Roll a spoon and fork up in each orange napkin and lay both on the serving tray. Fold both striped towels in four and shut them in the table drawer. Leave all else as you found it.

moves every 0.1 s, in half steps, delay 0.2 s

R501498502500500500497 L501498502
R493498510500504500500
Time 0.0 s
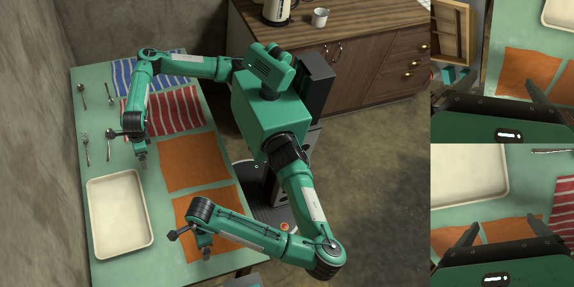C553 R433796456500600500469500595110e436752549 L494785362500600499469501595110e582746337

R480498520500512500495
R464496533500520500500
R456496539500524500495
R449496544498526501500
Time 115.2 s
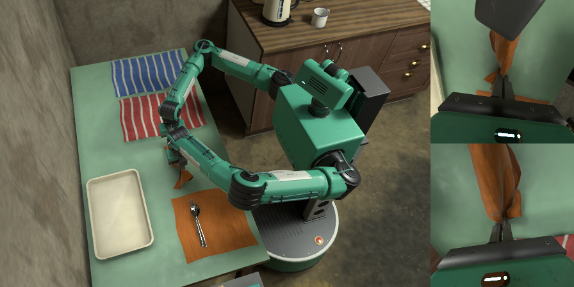C553 R459827497501600497404500472004e494768585 L471815454498600503596501529003e529734384

R495468498 L498490496
R497468497 L499490498
R497468497e498480495 L499490498
R496468500e498482495 L501492497
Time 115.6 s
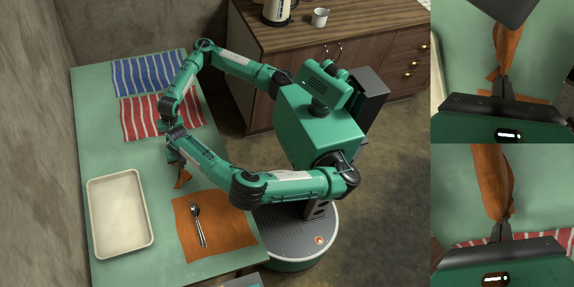C553 R458821497501600497404500472004e494766585 L470814454498600503596501529003e529734384

R496472500 L501492497
R497476499 L501494497501500497500
R499480498 L499494498
L501496497
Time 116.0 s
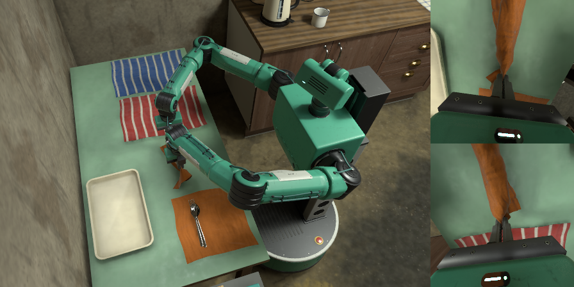C553 R457816497501600497404500472004e494763584 L470812454499600503596500529003e529734384

R502494499
hold
hold
hold
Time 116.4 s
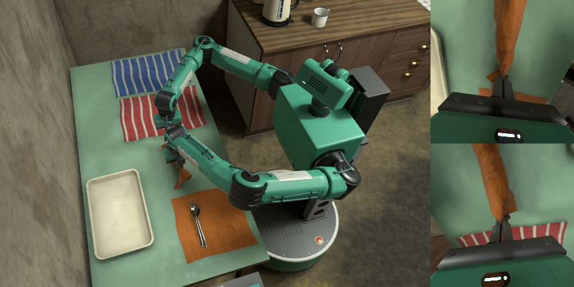C553 R456814497501600497404500472004e494763584 L469812454499600504596500529003e529734384

R502498495 L500498496
R497498477 L497498477499500503500
R492498458499500503500 L492498458
R488496442500498504500 L489496441500500504500e512500468
R487496436499498507500 L487498436498500505500e514500468
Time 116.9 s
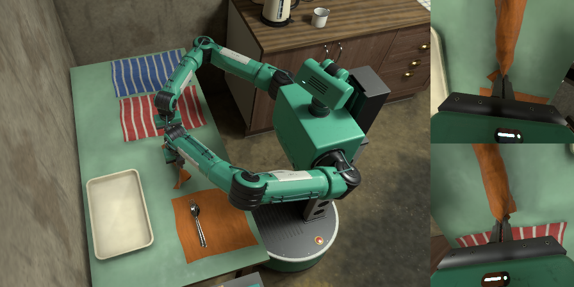C553 R456814494501600496404500472004e491763580 L469812451499600503596501528003e530734381

R486496434 L486496434499500507500e515500465
R485496432496500506500 L485498432498498505500e515504465
R485498430497498508500 L485496430498498505500e517504464
R485498430499498507500 L485496430496498506500e515508465
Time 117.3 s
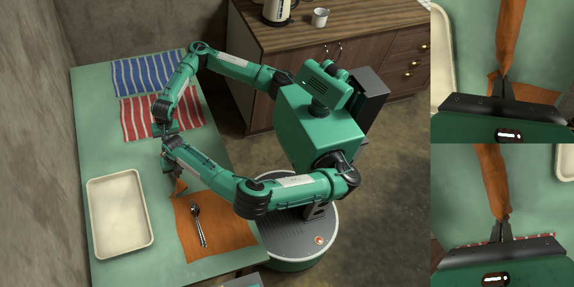C553 R452814481498600496404496471004e486762569 L466812438495600503596504529003e534734373

R484496433499500507500 L485496432497500508500e516504467
R483496437498500505500 L486498438
R485498446498498505500 L483498446500500504500
R482500453498498505500 L482500453498498505500
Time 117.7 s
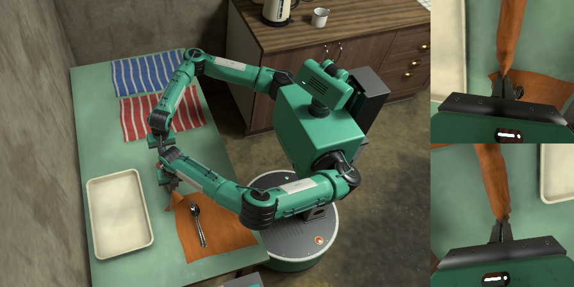C553 R449814467493600494405492471004e483762557 L462812423491600501595509529003e538734366

R476500460499500507500e493498459 L475502458497498508500
R469502465498500510500e494498461 L469502465497500508500
R464502468497500512500e495500465 L464502468496500511500
R459506472495500513500 L460504469495500513500e493512503
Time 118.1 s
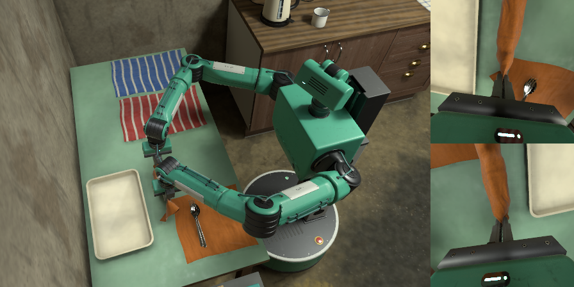C553 R444814457489599493405488470004e481761548 L457812414487599499595513530003e539736363

R457504471495500513500 L457504471496500515500e493510503
R456504474496500515500 L455504472496500515500e490512507
R458506475497500512500 L458508475497500512500e489516509
R460504478496500511500 L460506478497500512500
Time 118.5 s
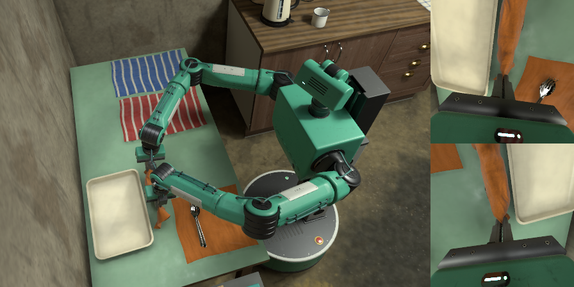C553 R435816451481598490407479471004e480762542 L448813408479598497593521529003e538738363

R463504481496500511500 L464506483498500510500
R465504485498500510500 L465506485497500508500
R466506487498500510500 L463506486498500510500
R463508486496500511500 L461506486497500512500
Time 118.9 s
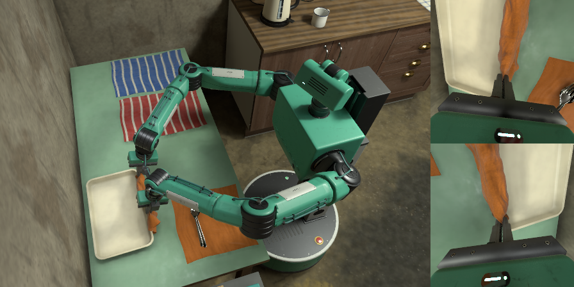C553 R426817446474596488409471472004e480763537 L440815403472596495592528529003e536741365

R461510486497500512500 L461508486497500512500
R459508487497500512500 L459506487497500512500e483516521
R460508489497500512500 L461508486496500511500
R462506488496500511500 L463508486496498511500
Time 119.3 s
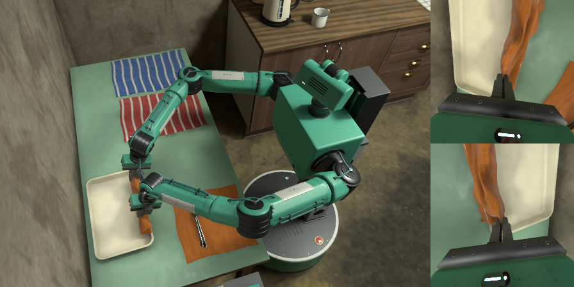C553 R418819443467593486411464472004e480766533 L431817400465593493589536528003e533744367

R467506489496500511500 L467508489496498511500
R469506490498500510500 L467506490498500510500
R470508491499500507500 L470506491497500508500
R471508489499500507500 L472508491499500507500
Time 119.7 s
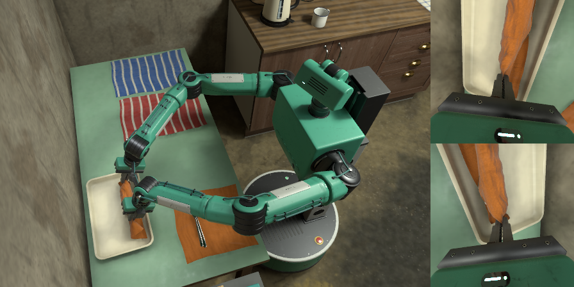C553 R411821441461591484413458473004e480767530 L424819398459591490587542527003e531747370

R471506489497500508500 L471508489497500508500
R470508491497500508500 L471510489497500508500
R470508491497500508500 L469508490498500510500
R470508491498500510500e504510470 L469508490498500510500e484526524
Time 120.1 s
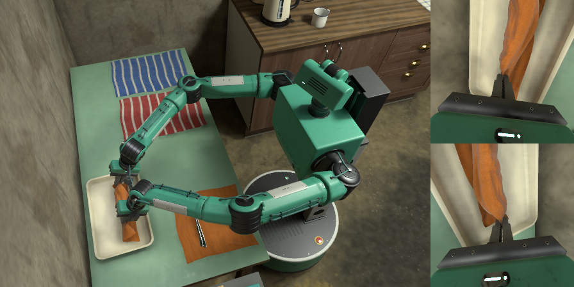C553 R403823438456588483416453474004e480770525 L416821395454588489584547526003e528752373

R472508491498500510500e503508468 L470508491497500508500e484528529
R474506492 L474506492497500508500e483526527
R485504496 L485504496
R497498499499500503500
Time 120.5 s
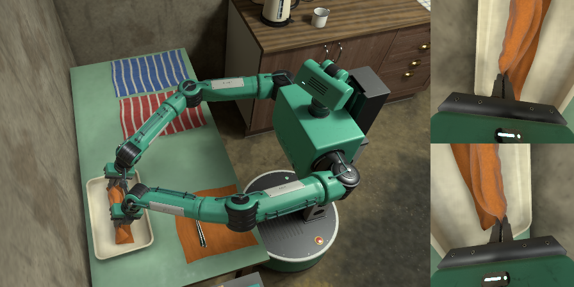C553 R396826436451585481418448475004e481772520 L409823393450585488582552525003e526756377

hold
R503496501
hold
hold
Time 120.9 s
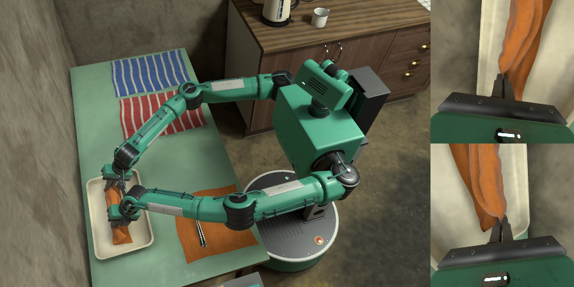C553 R395826436450585481419447475004e481772519 L408824393448585487581553525003e525757378

hold
hold
R496498500500498504500 L497498497500500504500
R488498497497498508500 L489500496499500507500
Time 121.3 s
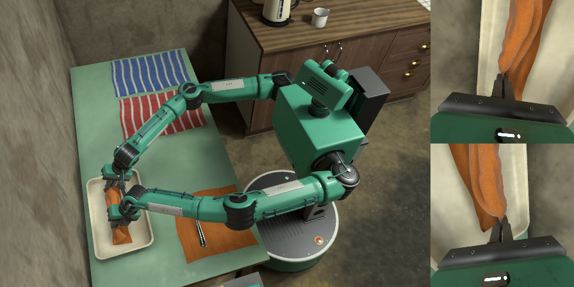C553 R395826436450585481419447475004e481772519 L408824393448585487581553525003e525757378

R482500493497500512500 L482502493496500511500
R479500492496500515500 L480500494495500513500
R477502493496500515500 L477500493496500515500
R478500494495500513500 L480500494496500515500
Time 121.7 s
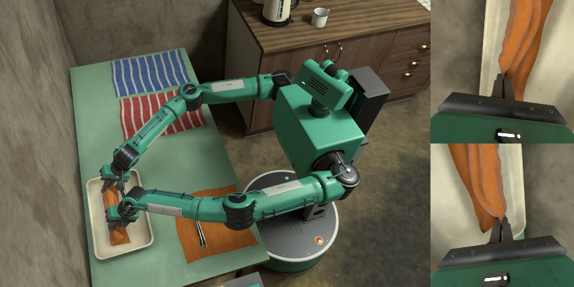C553 R391827434444580479423441476004e481773518 L404825391443581486577559524003e525759379

R480500494497500512500 L482502495497500512500
R485498496497500512500 L487500495497500512500
R500498500498500510500 L499498498498498510500
R512496503497500508500 L514496502497498508500
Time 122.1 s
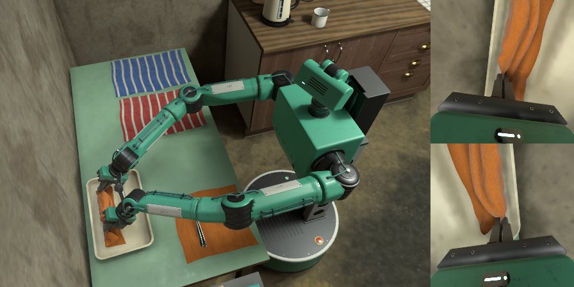C553 R386827433438575477429434477004e481775517 L400825390436575484572566522003e524761380

R518494507497500508500 L522496506497500508500e507492482
R518494507499500507500 L525498507e508498479
R518496505 L520500506499500503500e507502486
R517498504 L518500505
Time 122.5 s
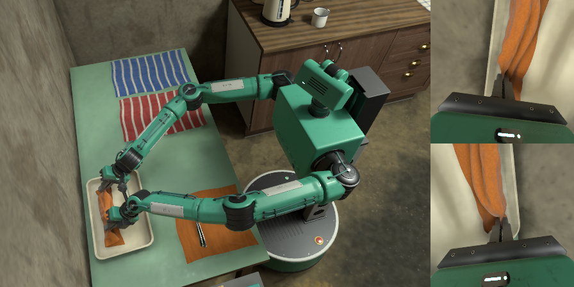C553 R389827434434571476432429479004e480774522 L403825391432571482568570521003e526757376

R518502505 L518504507
R518502505 L520504506e506506489
R516502506 L519504505e506516484
R515500504 L517502504e503516488
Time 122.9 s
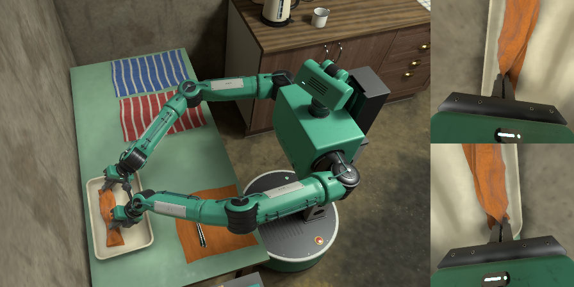C553 R392827435434571476433429478004e480774525 L406826392432571482568571521003e527756373

L512500503e501514493
R505498502498500501500 Le498508501
R503498501
hold
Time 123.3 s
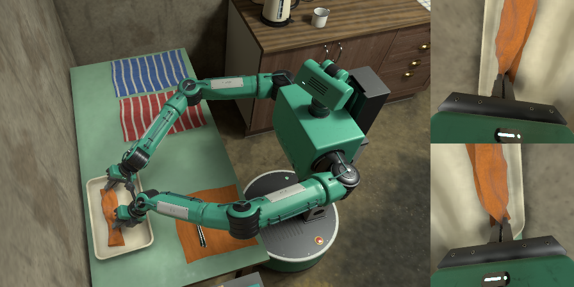C553 R394828435434571476433429479004e480774527 L408827393432571482568570521003e528757371

hold
hold
hold
hold
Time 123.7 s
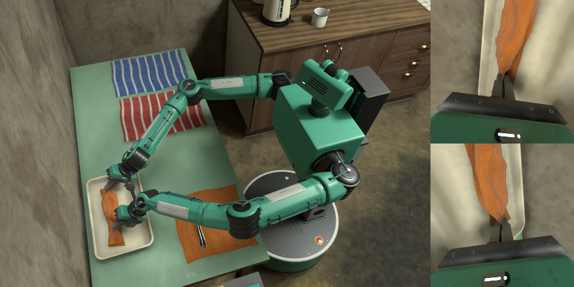C553 R394828435434571475433429479004e480774527 L408827393432571482568570521003e528757371

hold
R504496500500500500510 L503496503501500502510
R505494502500500500508 L505496502501500502508
R505494502 L507496501
R508494503500500500512 L507496501500500500504
R510492502 L508494503
R512486503500500500513 L510490502500500500503
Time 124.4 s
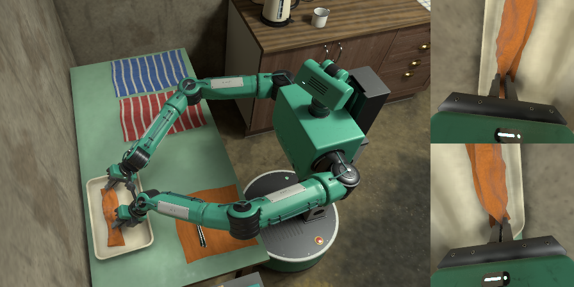C553 R394827436434571475433429479004e480774528 L409826393431571482567571521011e529757370

R518480505501500497500e499484503 L514482502501502497500
R522472506502502495504 L519476503502502495504
R529464507501502493500 L523470503501502493500
R534462507503502492503 L526466504502502490503
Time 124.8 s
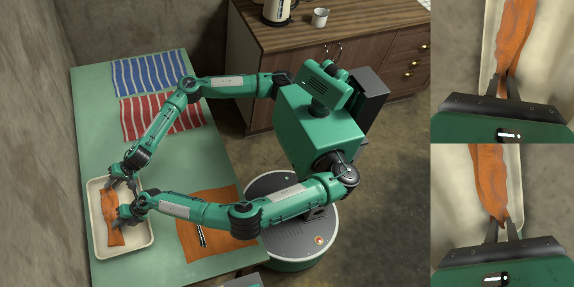C553 R397824437435572476432430479023e480770530 L411824393432572483568570521023e530754368

R534464507503502492500 L528466503502502490500
R536468502503502492500 L531470502503502492500
R542476497501502488500 L539476494502500490500
R550478489504500485500 L546480491502500486500
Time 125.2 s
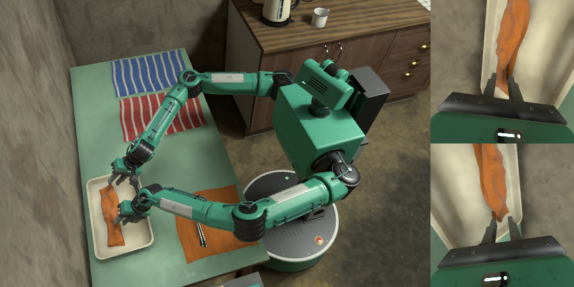C553 R403817438438576478428434478026e480766533 L416818394437576485573565521026e533749365

R559484485505500482500 L556482484505500482500e521484473
R567486479506500480504 L566484482508500479504e526482469
R573486477507500477500 L573484477507500477500e529484466
R576484475507500475500 L575482478507500475500e530488465
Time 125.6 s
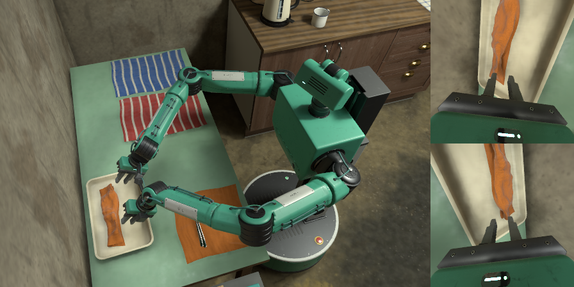C553 R412814436445581480422442477026e480763532 L424815392443581487578558523026e537746360

R575486478507500475500 L575484478507500475500e529490467
R571486477507500475500 L570484480507502475500e527490473
R564486481506500480500e504488470 L564486483506502480500e524494474
R554490483506500484503e504490474 L554486485505500482503
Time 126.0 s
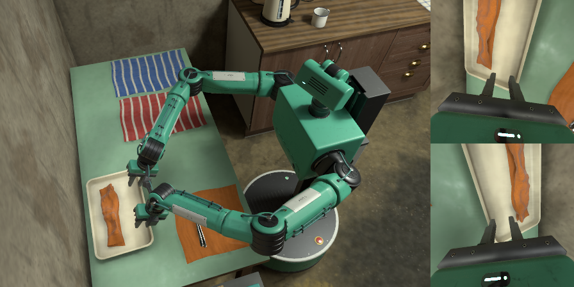C553 R429811430462591485412459474030e480760526 L441811387460591492588541526030e546741351

R535492489502500490500 L535492491
hold
hold
hold
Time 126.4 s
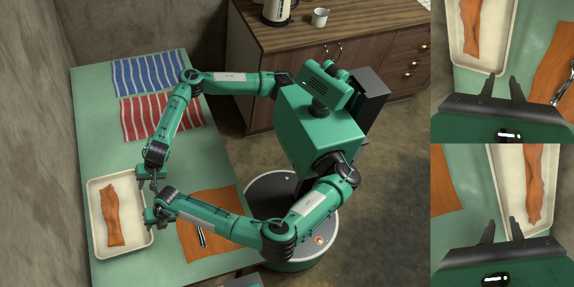C553 R438809427471595488409469473033e481758524 L450809384469595495591531527033e550740347

hold
L503496501
hold
hold
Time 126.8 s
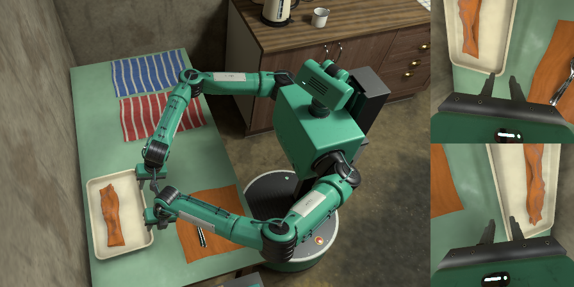C553 R438809427471595488409469473033e481758524 L450809384469595495591531527033e550740347

hold
hold
R503498503
L501498502
R502498504
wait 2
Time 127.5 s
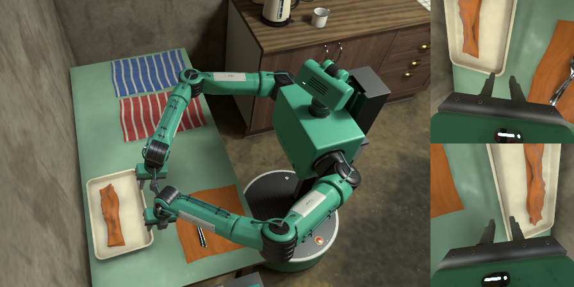C553 R438809428471595488409469473033e481758524 L450809384469595495591531527033e550740347

hold
R527508488501500493497 L524508496501500493497
R551518473505500487495 L548518490504500485500
R571526462507500482500 L565526484506500480496
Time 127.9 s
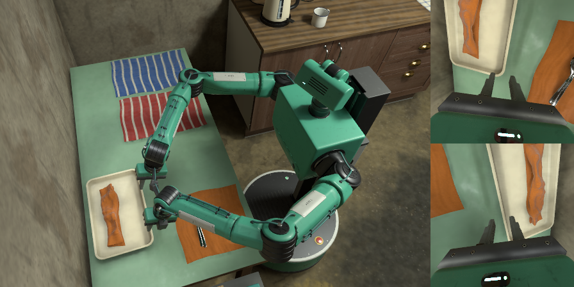C553 R440810427473596488408471473031e481758523 L451810384471596495592529527032e550740347

R576526460507500477500 L572526484506500478496
R578528459507500475500 L574528485507500475500e519512479
R575528462507500475496 L571526486507500475500e518512481
R567524468506500478500e510518454 L562524488506500478500e514514483
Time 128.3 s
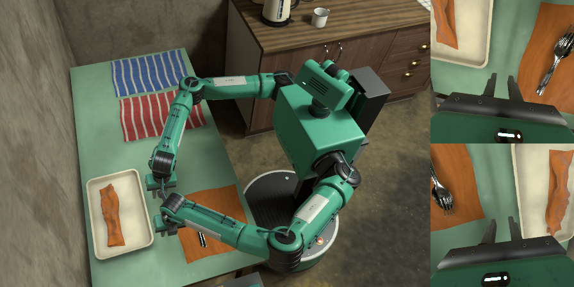C553 R455816419488599493405487472028e482762513 L465816380486599500595514528026e555742341

R554524474504500483500 L552524490505500482500e510514487
R540522482502500490500 L537522495504500489500e505512491
R527526492 L525524498500500496497
R517526499 L516526502499500498497
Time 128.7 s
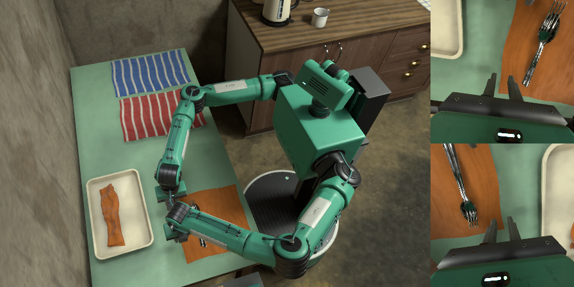C553 R467822413500600497404500472024e483766506 L476822378498600504596501528026e559744337

R514528502 L510528502500500500497
R512528503 L507526501
R510524502 L507524501
R505514502 L505514502
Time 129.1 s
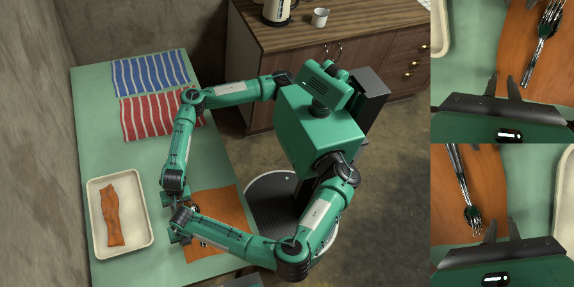C553 R470828412501600497404500472024e483769506 L478828378499600504596500528023e560747336

hold
hold
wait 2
R501502502 L501500502
R501506502 L501506502
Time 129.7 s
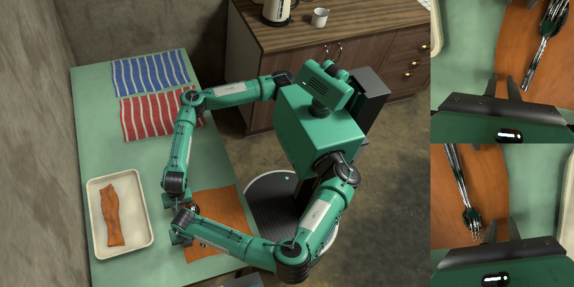C553 R470830412501600497404500472024e483770506 L479830378499600504596500528023e560748336

R502510504 L502510504
R502510504 L502510504
R502510504 L502508504
R503508501 L501506502
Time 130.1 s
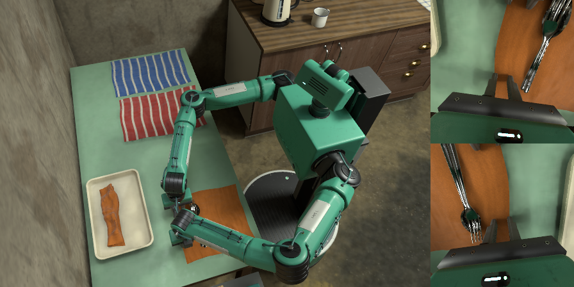C553 R470832412501600497404500472024e483772506 L479832378499600504596500528023e559749336

L501504502
hold
hold
R503506503500500500496 L503504501500500500497
